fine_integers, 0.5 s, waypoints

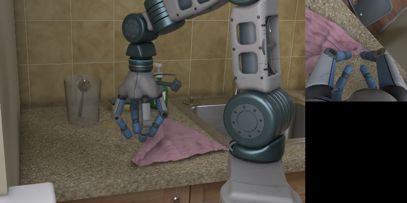R 269 -354 991, 0 0 -100, 97 26 0, 38, tips 0 -28 157, 28 0 158, 0 28 158, -28 0 158. Camera 263 616 1355, -2 -96 -28, -100 2 3
26913,-35446,99135,-19084,-24933,-38,3791,0,-2849,15729,2839,0,15778,0,2843,15750,-2849,0,15791

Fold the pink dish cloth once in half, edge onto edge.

26638,-45049,99624,-25778,-17907,2,3764,0,-2856,15726,2852,0,15773,0,2814,15744,-2863,0,15787
